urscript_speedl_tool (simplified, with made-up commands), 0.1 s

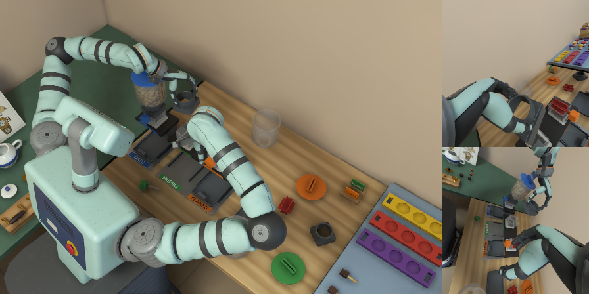R -65 1076 773, 2 97 -23, -16 23 96, 46, tips 13 10 104, 18 69 105, 3 69 105. L -118 1113 1022, 24 91 -34, -83 1 -56, 51, tips 13 -6 105, 18 -69 105, 4 -71 105. Base. Camera 1478, -1 80 60, 100 1 0

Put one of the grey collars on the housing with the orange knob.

right: speedl(in_tool([-0.003, 0.002, 0.001, 0.00, 0.00, 0.00]), a=5)
right: rq_move(108)
right: set_thumb([0.000, 0.000, 0.000])
right: set_index([0.000, 0.000, 0.000])
right: set_middle([0.000, 0.000, 0.000])
left: speedl(in_tool([-0.031, 0.035, 0.139, 0.00, 0.00, 0.00]), a=5)
left: rq_move(141)
left: set_thumb([0.000, 0.000, 0.000])
left: set_index([0.000, 0.000, 0.000])
left: set_middle([0.000, 0.000, 0.000])
set_base([0.000, 0.000, 0.00])
